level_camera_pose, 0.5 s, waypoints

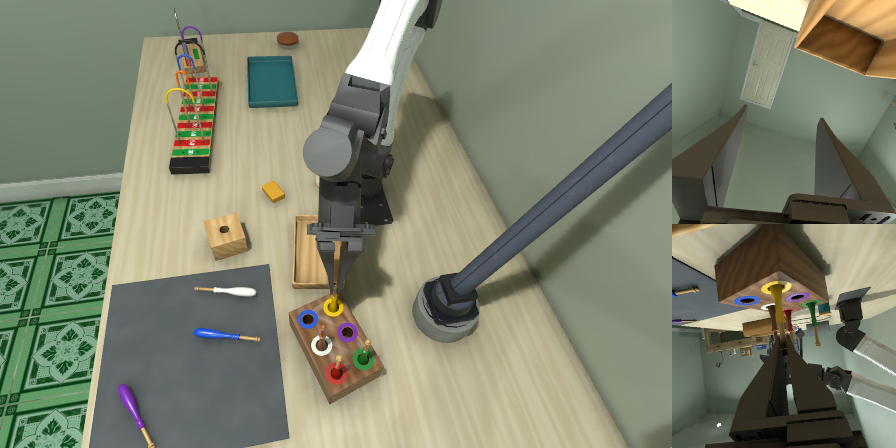R 29 530 288, 1 59 -81, 100 2 2, 7. L -71 509 -64, -97 24 -8, 12 14 -98, 75. Camera 634, 5 80 60, 100 -6 0
R507632322501559419600502502007 L482627234403524492512514402075

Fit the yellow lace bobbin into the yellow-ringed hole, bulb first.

R507632321500558418600502502022
